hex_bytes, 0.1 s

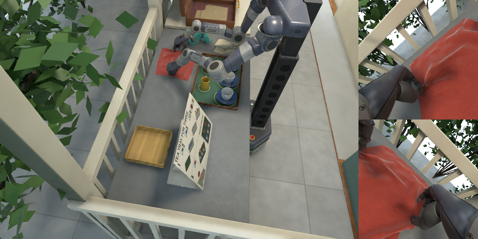R -1 1254 1511, -4 100 0, -100 -4 -2, 24, tips 15 20 124, 15 74 125, 6 44 74, -10 40 66, -21 39 59. L -46 1255 1266, 0 100 0, 98 0 -19, 0, tips 15 -40 124, 16 -55 125, 6 -45 63, -10 -43 56, -22 -42 51. Base. Camera 1270, 0 82 57, 100 0 0

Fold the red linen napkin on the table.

800800800800800800CDE80782E7F98067CA7FA8008017F1800800800800800800800800800800800800FFF800800800800800800800800800800800800800800800800800800
